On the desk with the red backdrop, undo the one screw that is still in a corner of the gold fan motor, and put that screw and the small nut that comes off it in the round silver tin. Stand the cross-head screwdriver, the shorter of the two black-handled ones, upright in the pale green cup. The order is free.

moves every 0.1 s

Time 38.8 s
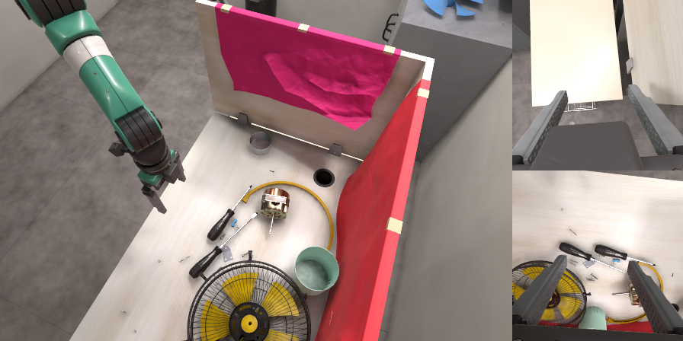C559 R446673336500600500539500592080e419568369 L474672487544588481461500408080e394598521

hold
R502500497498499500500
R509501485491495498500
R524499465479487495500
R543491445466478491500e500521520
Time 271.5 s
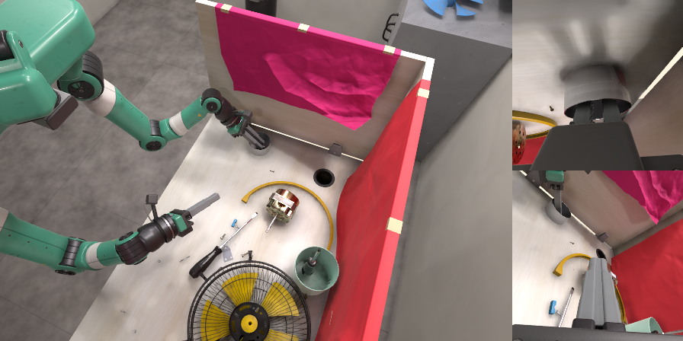C559 R469700348572524565559429461000e371713310 L501737416563576485529494596011e410713410

L498490500
L497480501
L496471501
L494463498500501500500
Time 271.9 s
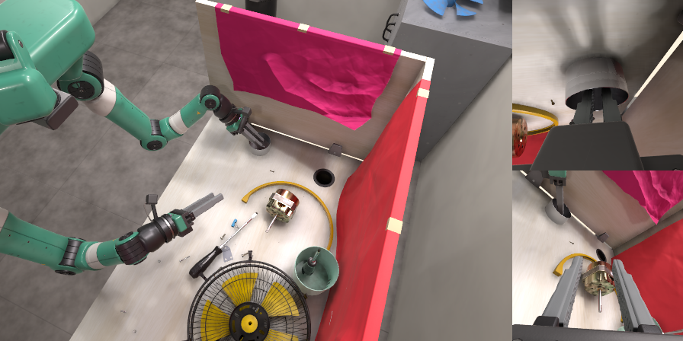C559 R469700348572524565559429461040e371713310 L501733416563576486529494596011e411713410

L490459494499503499530
L484459482498507496500
L477461471496512494500
L472464462495515492500
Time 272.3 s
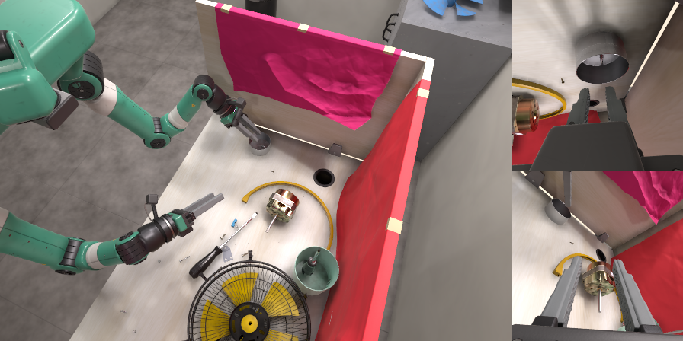C559 R469700348572524565559429461040e371713310 L497721413564574481534495594028e413712411

L471467459495516492500
L475473465496513493500
L482480474497510495500
L489489484
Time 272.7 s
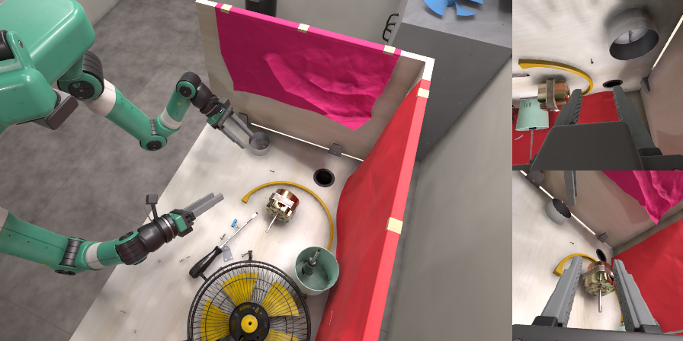C559 R469700348572524565559429461040e371713310 L489712402566568469546495589041e410713410

hold
hold
L499499499499501500500
hold
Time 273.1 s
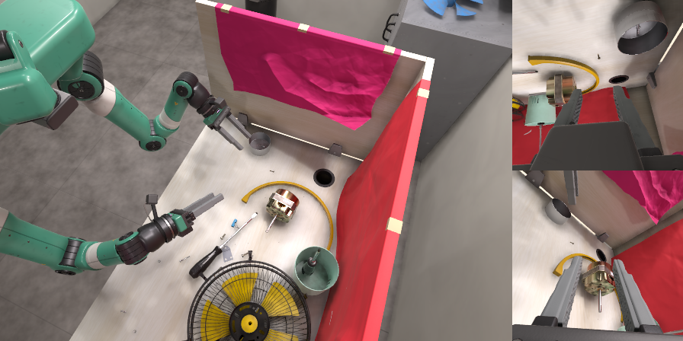C559 R469700348572524565559429461040e371713310 L488710400566567467548496587041e409713410

hold
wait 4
R501500500
hold
hold
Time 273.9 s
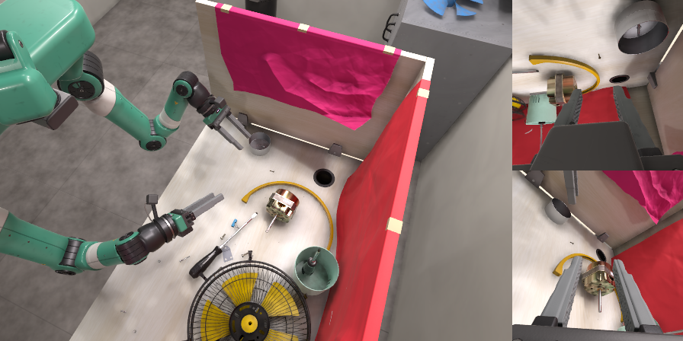C559 R469700348572524565559429461040e372713310 L488710400566567466549496587041e409713410

hold
hold
hold
hold
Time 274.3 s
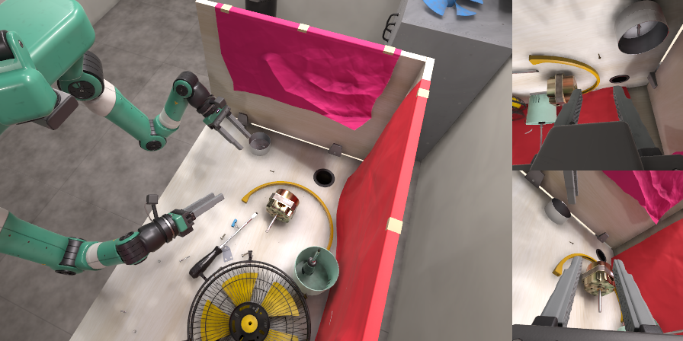C559 R469700348572524565559429461040e372713310 L488710400566567466549496587041e409713410

hold
hold
hold
hold
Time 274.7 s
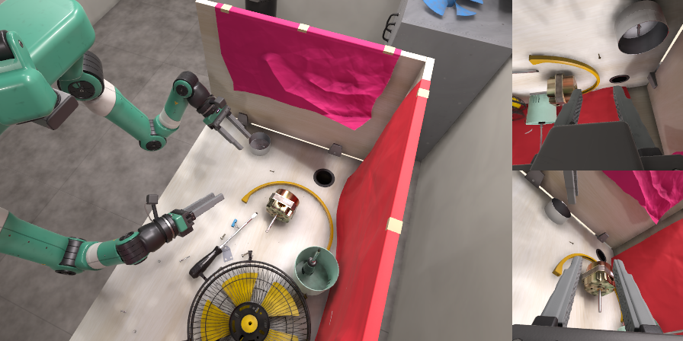C559 R469700348572524565559429461040e372713310 L488710400566567466549496587041e409713410

done
